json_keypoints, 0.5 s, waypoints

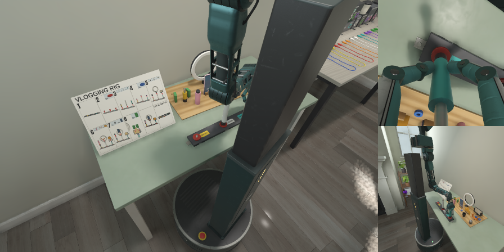R 99 -364 83, 0 0 -100, 30 95 0, 22, tips 0 -19 152, 16 9 151, -16 9 151. Base. Camera -230 463 846, 46 -47 -76, -72 -70 0
{"arm": {"points": [98.7, -364.6, 203.3, 92.3, -384.1, 83.3, 104.7, -344.4, 83.4], "thumb": [0.0, -19.4, 151.5], "index": [16.4, 9.5, 151.3], "middle": [-16.3, 9.4, 150.9]}, "base": [0.0, 0.0, 0.000]}

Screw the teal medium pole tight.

{"arm": {"points": [98.3, -365.2, 203.7, 90.6, -373.8, 83.6, 106.1, -355.2, 83.7], "thumb": [0.0, 2.8, 139.7], "index": [-10.4, -5.9, 132.9], "middle": [9.5, -5.5, 133.5]}}
